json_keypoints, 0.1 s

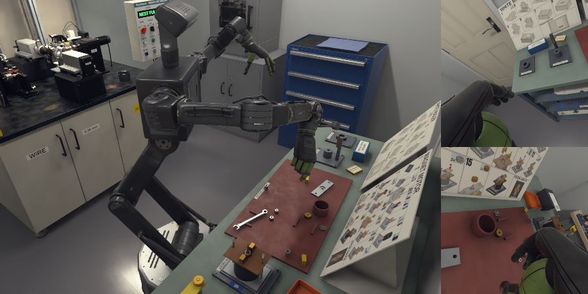R 516 -175 109, -22 -3 -97, 13 -99 1, 20, tips 15 23 125, 15 71 125, 6 44 74, -10 40 66, -21 39 59. L 334 304 305, 0 0 -100, -100 0 0, 96, tips 15 12 123, 21 -106 124, 4 -106 125, -13 -107 122, -28 -104 102. Base. Camera 376 -1083 775, -13 84 -53, 99 15 -1
{"right": {"points": [542.1, -170.5, 225.9, 513.0, -154.9, 108.9, 518.2, -194.4, 109.1], "thumb": [15.4, 22.7, 124.7], "index": [15.3, 70.9, 125.4], "middle": [5.9, 44.0, 74.2], "ring": [-9.7, 40.4, 65.7], "little": [-21.1, 39.1, 59.5]}, "left": {"points": [334.1, 303.9, 425.5, 275.6, 303.8, 305.7, 391.6, 304.0, 305.3], "thumb": [15.0, 12.0, 123.1], "index": [21.1, -105.7, 124.2], "middle": [4.0, -106.2, 125.3], "ring": [-12.6, -106.9, 121.5], "little": [-28.2, -104.4, 102.2]}, "base": [0.0, 0.0, 0.000]}

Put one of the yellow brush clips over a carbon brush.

{"right": {"points": [561.7, -128.1, 217.5, 538.0, -108.5, 99.9, 538.0, -148.3, 99.9], "thumb": [15.5, 22.5, 124.7], "index": [15.2, 71.1, 125.3], "middle": [5.8, 43.9, 74.3], "ring": [-9.8, 40.5, 65.3], "little": [-21.3, 39.5, 59.1]}, "left": {"points": [333.9, 303.6, 425.5, 275.7, 303.6, 305.7, 391.7, 303.7, 305.4]}, "base": [0.1, 0.1, 0.000]}
